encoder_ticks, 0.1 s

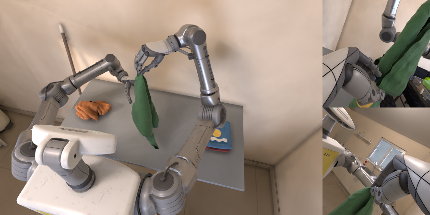R joints 73 34 -7 94 137 -95 -27, 496 -48 572, -33 47 -82, -47 67 57, 0, tips 19 50 131, 19 62 136, 6 58 135, -11 55 132. L joints 66 40 -49 80 145 -81 -6, 547 23 316, -86 -28 -42, -25 96 -13, 30, tips 15 -27 134, 25 -74 136, 7 -74 136, -11 -75 131. Torso joints 821. Base. Camera -73 -248 1104, 60 13 -79, 22 -98 1
2883,2436,1965,3114,3610,966,1743,0,19,50,131,19,62,136,6,58,135,-11,55,132,2797,2504,1495,2963,3700,1125,1977,30,15,-27,134,25,-74,136,7,-74,136,-11,-75,131,821,0,0,2048

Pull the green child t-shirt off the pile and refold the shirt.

2883,2436,1965,3114,3610,966,1743,0,22,76,117,21,40,126,6,50,130,-11,55,132,2788,2508,1492,3004,3694,1157,1990,30,14,-27,134,25,-74,136,7,-74,135,-11,-75,131,821,0,0,2048
